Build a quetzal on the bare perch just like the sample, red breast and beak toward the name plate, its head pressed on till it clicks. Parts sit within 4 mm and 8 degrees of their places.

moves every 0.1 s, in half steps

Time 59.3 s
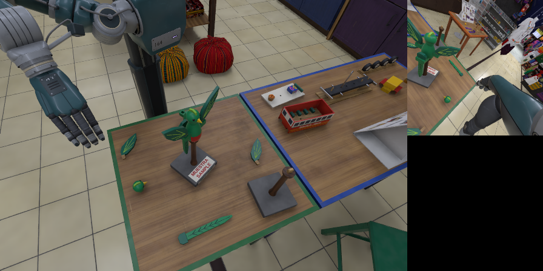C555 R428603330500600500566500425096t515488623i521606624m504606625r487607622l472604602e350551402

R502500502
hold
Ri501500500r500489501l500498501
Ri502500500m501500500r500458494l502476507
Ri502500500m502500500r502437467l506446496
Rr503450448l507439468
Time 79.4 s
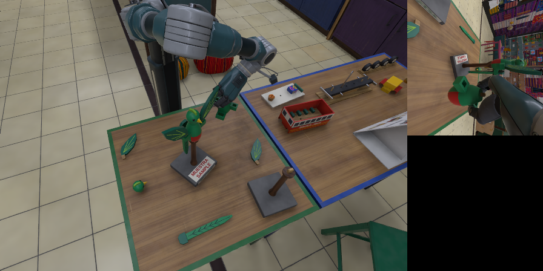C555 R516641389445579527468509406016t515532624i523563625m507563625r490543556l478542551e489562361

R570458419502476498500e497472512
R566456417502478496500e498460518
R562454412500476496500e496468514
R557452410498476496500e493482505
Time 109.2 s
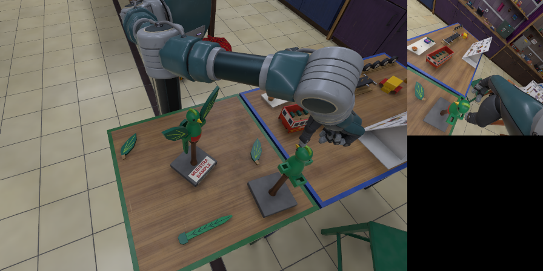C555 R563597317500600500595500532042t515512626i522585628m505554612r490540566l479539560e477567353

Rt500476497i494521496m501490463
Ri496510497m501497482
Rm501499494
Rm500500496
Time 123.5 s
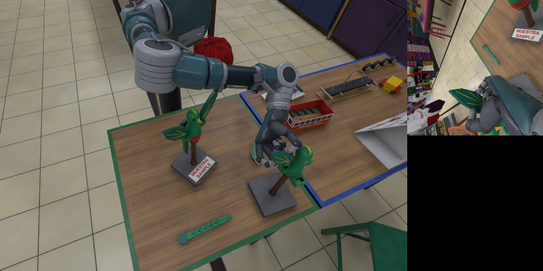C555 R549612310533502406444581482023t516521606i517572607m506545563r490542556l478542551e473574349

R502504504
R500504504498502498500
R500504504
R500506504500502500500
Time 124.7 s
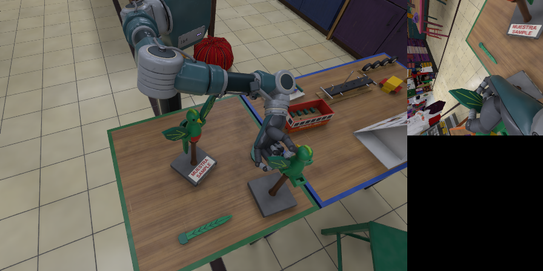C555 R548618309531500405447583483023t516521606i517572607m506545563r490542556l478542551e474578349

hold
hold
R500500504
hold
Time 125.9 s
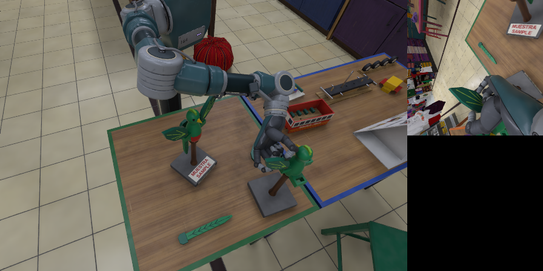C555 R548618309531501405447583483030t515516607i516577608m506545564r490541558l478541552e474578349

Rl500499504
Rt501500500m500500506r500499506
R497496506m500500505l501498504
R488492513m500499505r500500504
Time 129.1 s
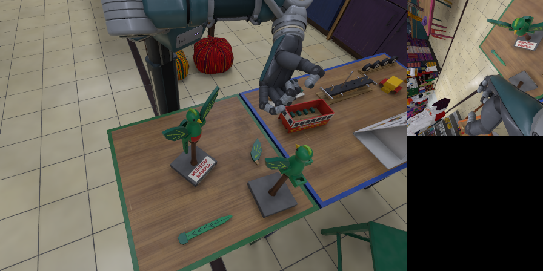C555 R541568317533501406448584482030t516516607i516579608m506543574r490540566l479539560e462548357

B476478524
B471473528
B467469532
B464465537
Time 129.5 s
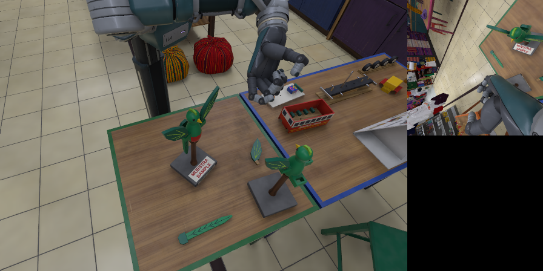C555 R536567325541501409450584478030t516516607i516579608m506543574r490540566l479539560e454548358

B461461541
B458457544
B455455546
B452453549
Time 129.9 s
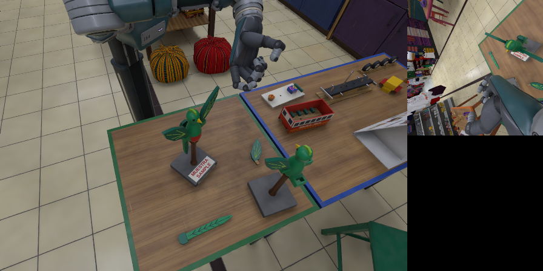C555 R529568335552501415453584472030t516516607i516579608m506543574r490540566l479539560e444548358

B450450551
B449448553
B448447554
B448447555
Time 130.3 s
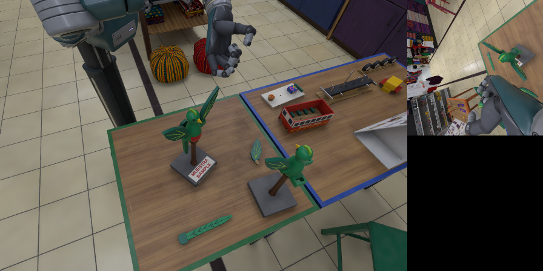C555 R518567347564501424458584465030t516516607i516579608m506543574r490540566l479539560e430548356

B448447554
B449448554
B449449553
B450450551
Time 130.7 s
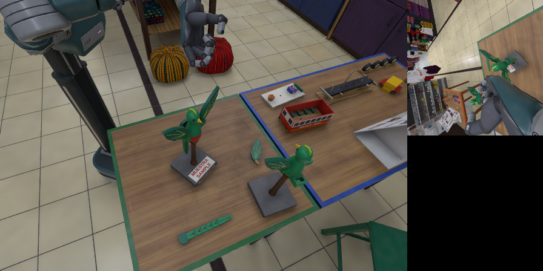C555 R505568357576501435464584459030t516516607i516579608m506543574r490540566l479539560e417548353

B452452549
B455455547
B458458544
B460461541
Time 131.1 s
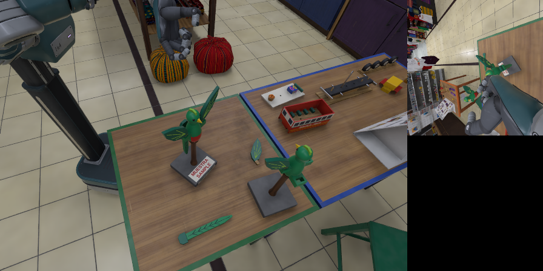C555 R493568364584501446470584454030t516516607i516579608m506543574r490540566l479539560e406548348

B464465537
B468469533
B472473528
B476478524
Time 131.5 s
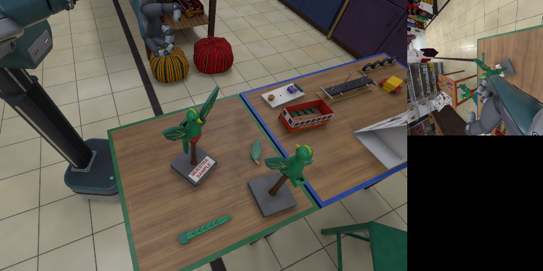C555 R483568368589501455475584451030t516516607i516579608m506543574r490540566l479539560e399548343

B481483519
B486487514
B492492508
B497496503
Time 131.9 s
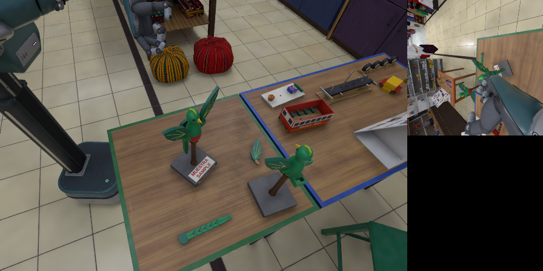C555 R479567370591501459477584450030t516516607i516579608m506543574r490540566l479539560e396548341

B500497502
B501494505
B502488509
B502482512
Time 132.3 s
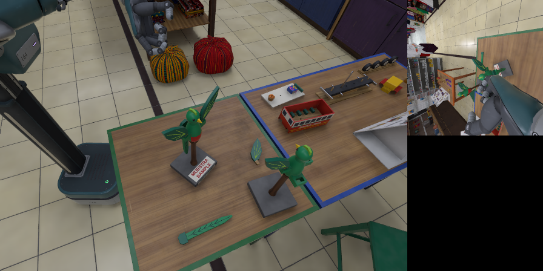C555 R480568370592501460477583450030t516516607i516579608m506543574r490540566l479539560e397548339

B503477515
B504473519
B505469522
B506465525
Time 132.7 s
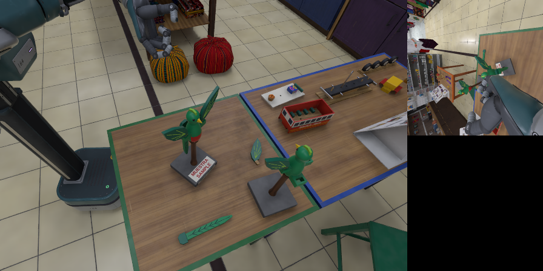C555 R484567367594501465480584449030t516516607i516579608m506543574r490540566l479539560e403548333

B507461528
B507457531
B508454533
B508451535
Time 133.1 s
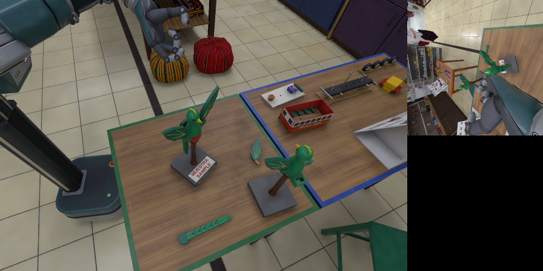C555 R491568365596501473485584447030t516516607i516579608m506543574r490540566l479539560e413548323

B509448537
B509446539
B510444540
B511443540
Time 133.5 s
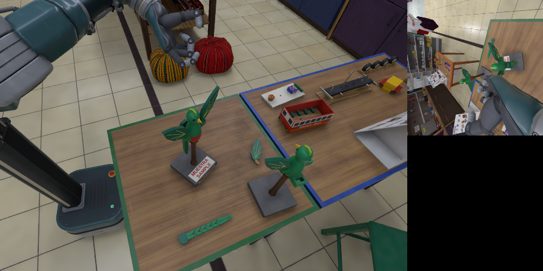C555 R500568362599501484491584446030t516516607i516579608m506543574r490540566l479539560e427548312

B511442541
B511441542
B510441542
B510441542
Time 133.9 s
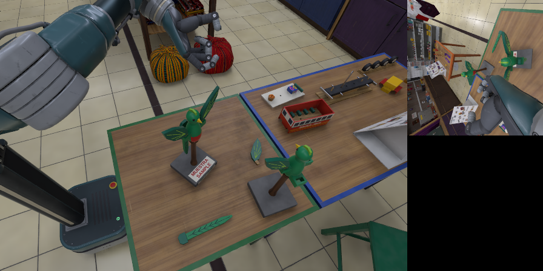C555 R510568360600501497497584445030t516516607i516579608m506543574r490540566l479539560e444548302

B510442541
B511444540
B510445539
B509447538
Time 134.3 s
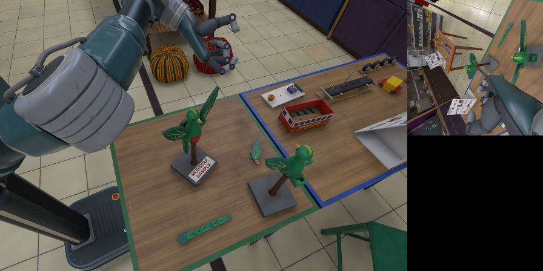C555 R520568360600501508504584445030t516516607i516579608m506543574r490540566l479539560e462548294

B509449536
B509453534
B508456532
B506459529
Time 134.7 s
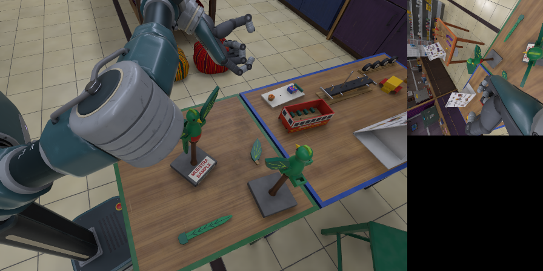C555 R529568361598501519509584446030t516516607i516579608m506543574r490540566l479539560e478548289

B506462526
B505466524
B505471521
B504476517
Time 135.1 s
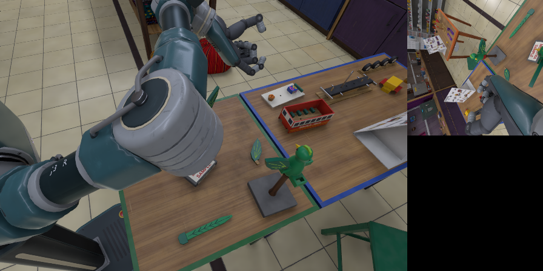C555 R535568361597501526513584447030t516516607i516579608m506543574r490540566l479539560e489548286

B503481514
B502485511
B501490507
hold
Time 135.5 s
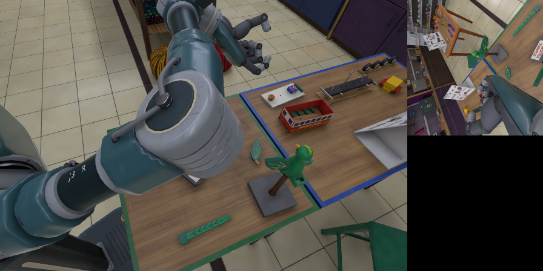C555 R538568362596501529515584447030t516516607i516579608m506543574r490540566l479539560e494548286

hold
hold
hold
hold
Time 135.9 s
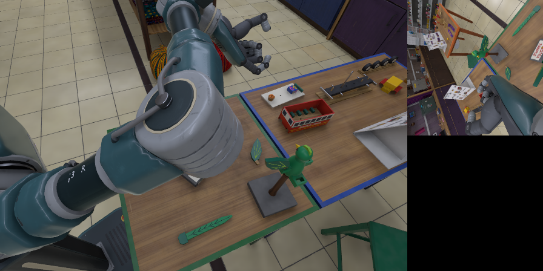C555 R537567362596501529515584447030t516516607i516579608m506543574r490540566l479539560e494548285

R496510481507502511500i500499500
R490520465515506524500t500502500i500498500r500500499
R488534446522510535500t500504500i500495499m500500498r500501498l500500498e514510449
R483548438524514541500t500501500i500499500m500501500r500501500l501500500e511508439
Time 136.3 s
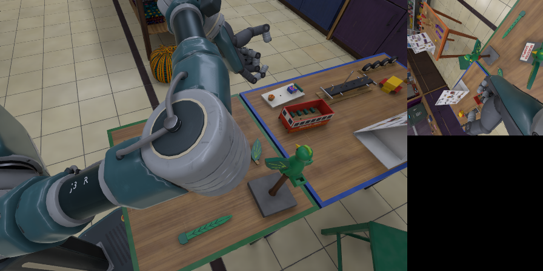C555 R536572355596513526500589455028t516517607i516576608m506543574r490540565l478539559e496550278

R476558431525518545500i500501500m500500501r500500501e516522431
R470566428527522549500l500500501e520536428
R468572428527526549500
R464576429525528547500
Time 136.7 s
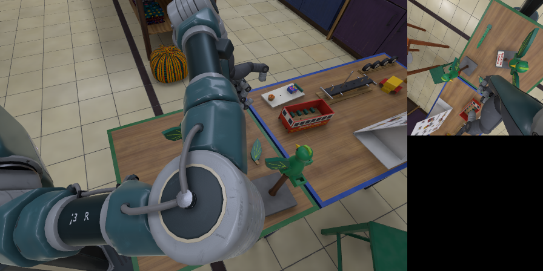C555 R531587340590541517464590476028t516517607i516577608m506543574r490540566l479539560e500556263

R460578429525530547500
R458578429523532547500
R454580428523534545500
R452584430521536545500
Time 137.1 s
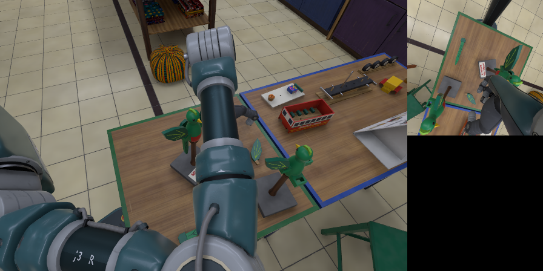C555 R522604324574566507433575502028t516517607i516577608m506543575r490540566l478539560e501567246

R450584430519538544500
R449584432519540542500
R449586434518542540500
R449588434516542538500
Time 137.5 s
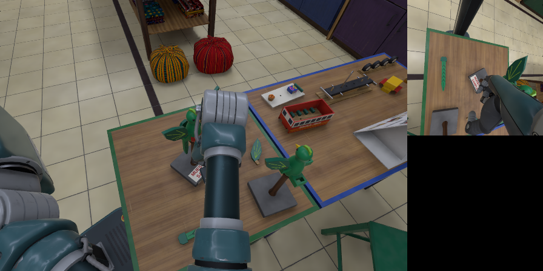C555 R511623309552586499419549533028t516517607i516577608m506543575r490540566l478539560e496580227

R449588436516542536500
R449590438516544536500
R448592440514546534500
R450594440513546532500
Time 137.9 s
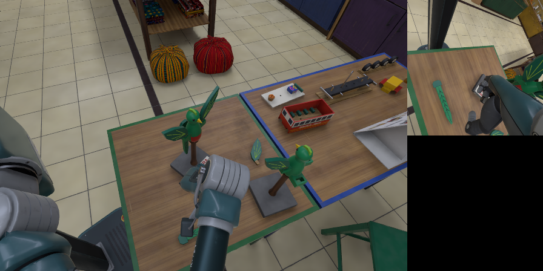C555 R500643296527596496426523563028t516517607i516577608m506543575r490540566l478539560e483591209

R452596442511544529500
R454598446509544525500e424520445
R459594451507540523500
R464590460508534519500
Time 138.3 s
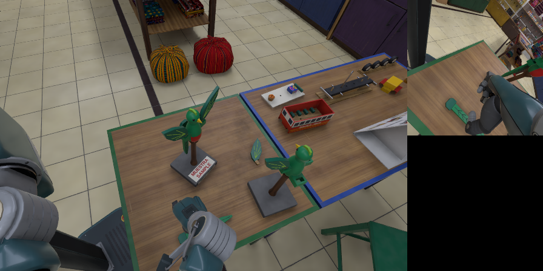C555 R491664284507600498447506584028t516517607i516577608m506543575r490540566l478539560e468595197

R473582469505526513500
R484572480503518506500
R493558491
R496546500
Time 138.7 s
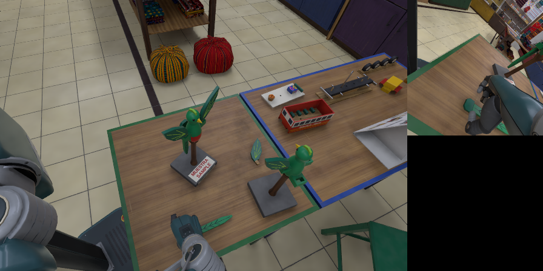C555 R487679279500600500459500591028t516517607i516577608m506543575r490540566l478539560e466594196

R498526502500500500500
hold
hold
hold
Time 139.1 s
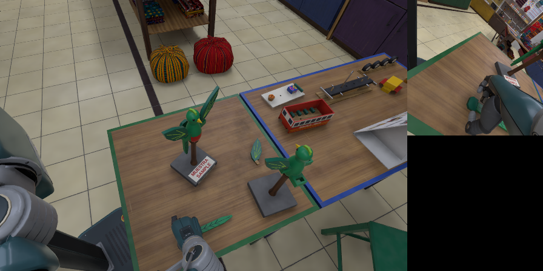C555 R487683279500600500459500591028t516517607i516577608m506543575r490540566l478539560e468594197

hold
hold
R500498502
hold
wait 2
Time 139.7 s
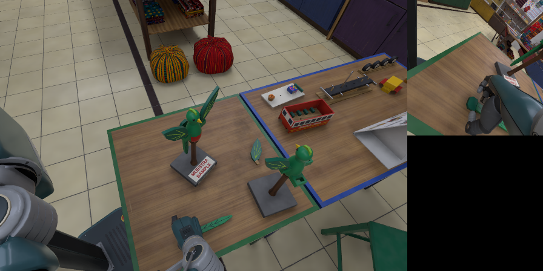C555 R487683279500600500459500591028t516517607i516577608m506543575r490540566l478539560e468594197

R500502502
R500506504
R500510504
R500510504
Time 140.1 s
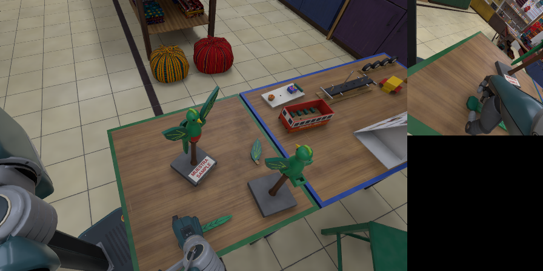C555 R488684280500600500459500591028t516517607i516577608m506543575r490540566l478539560e469594198

R500510502
R500510502
R498512500
R498510500
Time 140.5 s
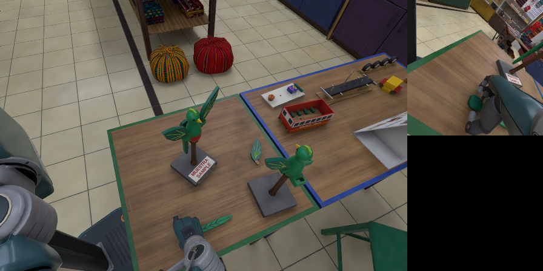C555 R488687280500600500459500591028t516517607i516577608m506543575r490540566l478539560e471594199

R498510500
R498508502
R498498500t499500500
R498498500
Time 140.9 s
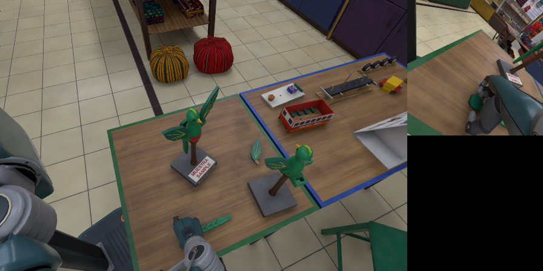C555 R488687280500600500459500591028t515517607i516577608m506543575r490540566l478539560e472594200

Rt500499500
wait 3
Rt501502499i500498500
Rt501505499i500495500
hold
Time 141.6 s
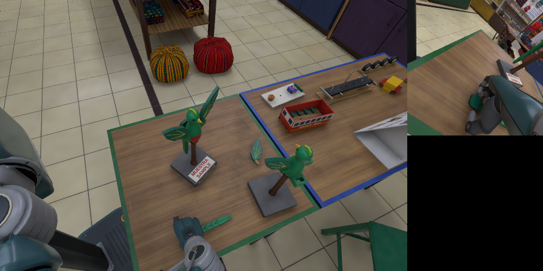C555 R488687280500600500459500591026t516518606i516575608m506543575r490540566l478539560e472594199

Rt501504500i501495500
Ri501495500
Rt500502500i500495500
Rt500502500i500495500
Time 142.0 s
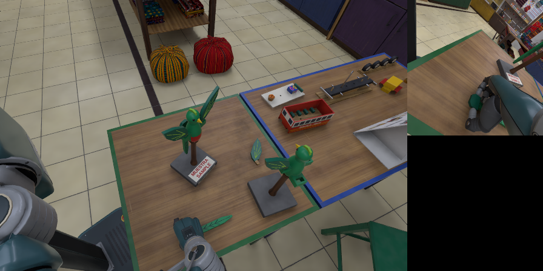C555 R488687280500600500459500591019t517522606i517569608m506543575r490540566l478539560e472594199

Rt500504500i500495500
Rt500500499i500499500
Rt500501499i500499499m500500498r500500498l501500498
Rm500500497r500500497
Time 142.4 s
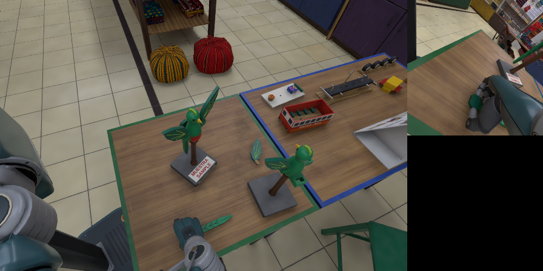C555 R488687280500600500459500591017t517523606i517567608m506543573r490540565l479539559e472594199

Rt500502500i500497499m500500497r500500497l501500498
Rm500500497r500501498l500501498
R498494502
R498478502
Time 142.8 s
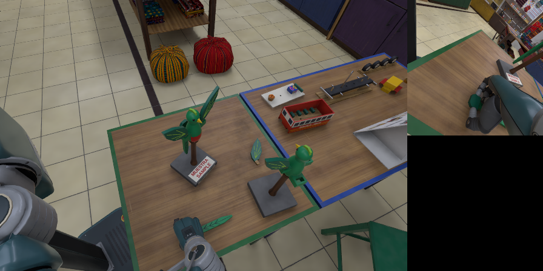C555 R488687280500600500459500591017t517524606i517567608m506543570r490541563l479540556e472594199

R500458504
R507438505
R515422508
R527412513
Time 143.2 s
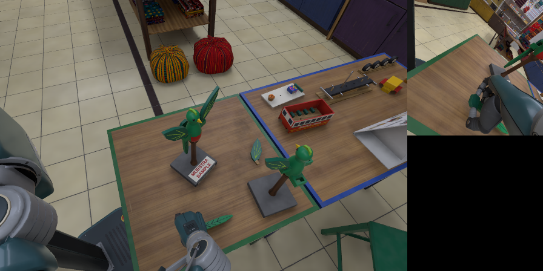C555 R490673281500600500459500591017t517524606i517567608m506543570r490541563l479540556e467593196

R538412518
R548418524
R544436521
R525466513
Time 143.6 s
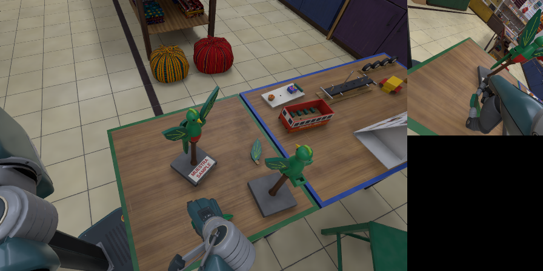C555 R500657285500600500459500591017t517524607i517567608m506543570r490541563l479540556e469593198

R506490505
hold
hold
hold
hold
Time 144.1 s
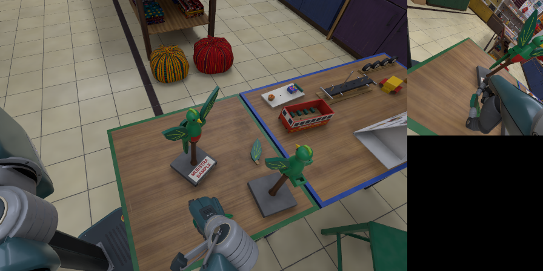C555 R500657285500600500459500591016t517524607i517567608m506543570r490541563l479540556e470593198

R498500500
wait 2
R500472500502502498500e487508492
R504444502508504501500t500504499i501495498m500500499r500500499l500500499e483508488
R516426504524510505500t500506498i501493497m500500498r500500497l500500498e474514485
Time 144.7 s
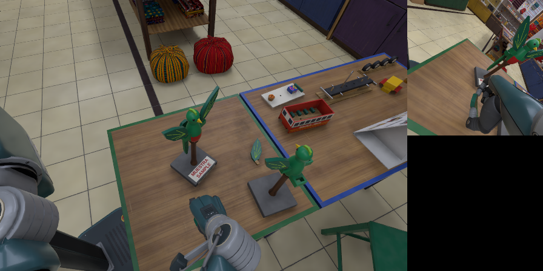C555 R500651286500600503460497592016t517524607i517567608m506543570r490541562l479540556e468594197

R528424505540518506500t501507498i502491497m500500497
R536426506547524507500t501508497m500500497r500500497l501501498
R536434504549530508500m500500497r500501497l501501498
R536440504550534506500t500508497i501491496m500500497l500501498
